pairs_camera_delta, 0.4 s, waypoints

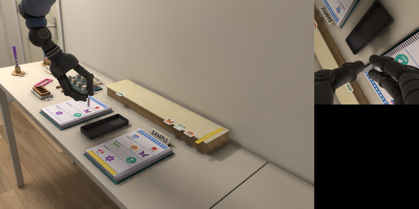R -278 -44 1104, 51 75 41, -86 45 24, 7, tips 0 -16 176, 15 14 178, -15 14 178. Camera 530, 5 -89 -44

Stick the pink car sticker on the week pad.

position x=-76 y=+12 z=+26 rotation rx=-2.3 ry=+4.2 rz=+4.9 thumb thumb_x=+0 thumb_y=+0 thumb_z=+0 index index_x=+0 index_y=+0 index_z=+0 middle middle_x=+0 middle_y=+0 middle_z=+0
